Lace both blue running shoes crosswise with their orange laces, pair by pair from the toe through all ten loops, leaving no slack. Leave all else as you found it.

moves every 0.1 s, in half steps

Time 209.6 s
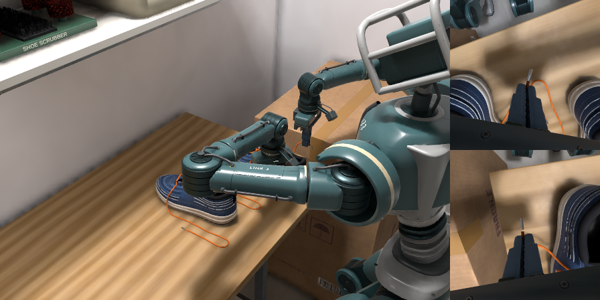C535 R558701546500600500447500415002e626650578 L528707495500600500406500466002e483645434

R422426557500504500500 L442446526500530500500
R420436548500512500500 L440450528502532500500
R418454534500528500500 L444454528504534499500
R419472520502542500500 L450460527509532498500e499482484
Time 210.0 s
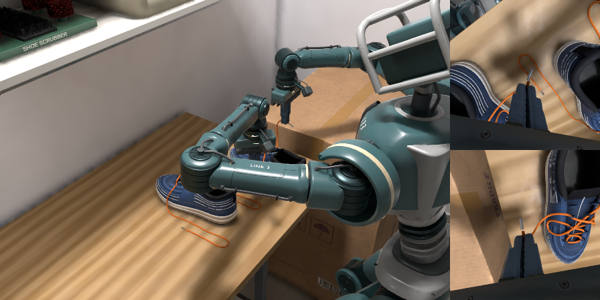C535 R541687556501600499439500421002e613642575 L516696501501600501401501490002e483641432

R422490504504552501500 L456468526517530495500
R429502487504558501500e435490466 L465474526525528495500
R450512462502556502500e450496472 L475482524532526490500
R472520440502550502500e467504480 L486488522537526487500
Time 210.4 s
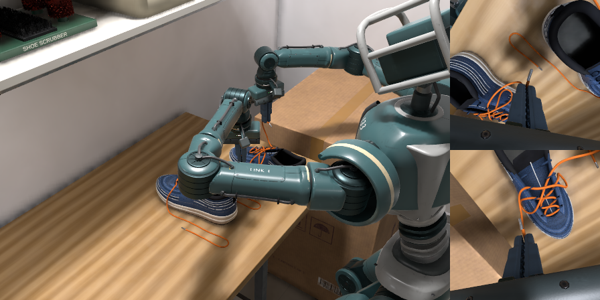C535 R527687554501600500413501451002e599641568 L508690507508598518401506511002e483640425

R495528428502540502500 L492492521541524485500
R507528430500530500500 L494492521544524484500
R509530449500518500500 L494492521544524484500
R505530472 L494492519541520485500
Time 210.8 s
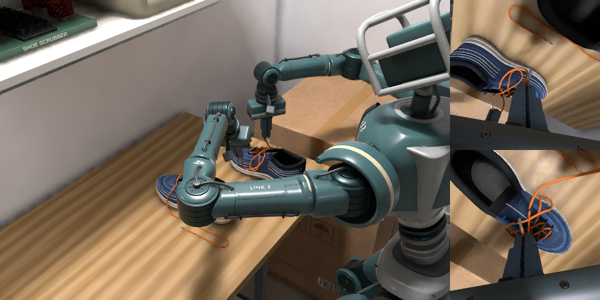C535 R527693540500600500404501473002e596643566 L506688512525586544406511532002e483648413

R504520491 L496494511526512491500
R503506496498500500500
R500500500
L500500500500500500500
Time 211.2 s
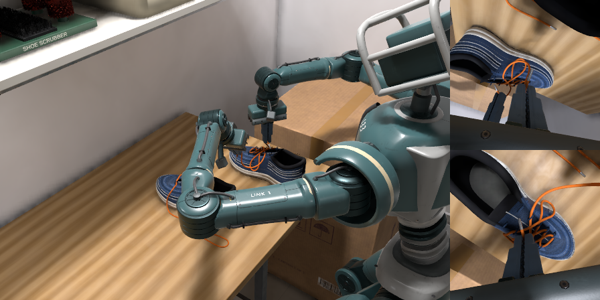C535 R527695539501600500404501473002e596645566 L506687513531579552408511538002e483651409

hold
hold
hold
hold
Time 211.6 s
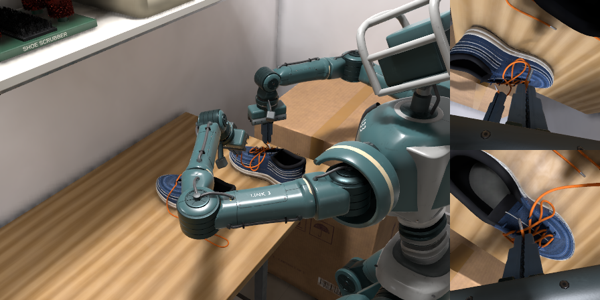C535 R527695538501600500404501473002e596645566 L506687513531579553408511538002e483651409

hold
hold
hold
hold
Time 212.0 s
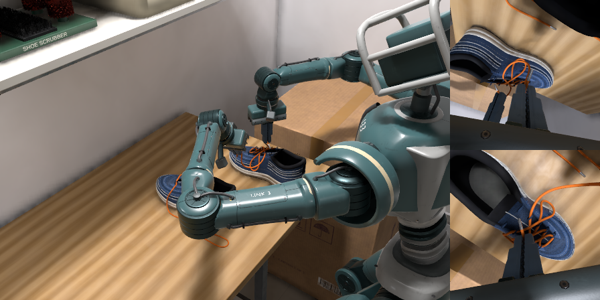C535 R527695538501600500404501473002e596645566 L506687513531579552408511538002e483651409

R499510494494510499500
R500520490486518497500
R499518492488514498500
R501510496496506499500
